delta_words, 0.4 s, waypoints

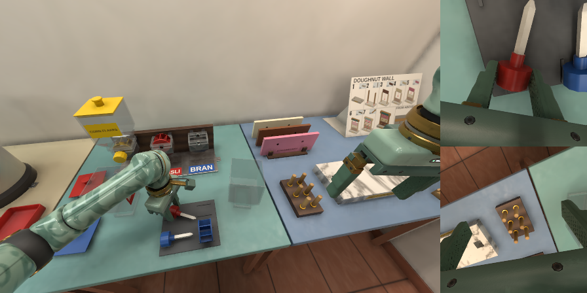R 264 247 150, 0 100 0, -100 0 3, 110. L -154 506 232, 8 99 -8, -24 -6 -97, 38. Base. Camera 1308, 0 68 73, 100 0 0

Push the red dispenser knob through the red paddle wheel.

R right 0 L left 1 up 21 away 4 ccw 4 tipleft 2 close 6 B500500500
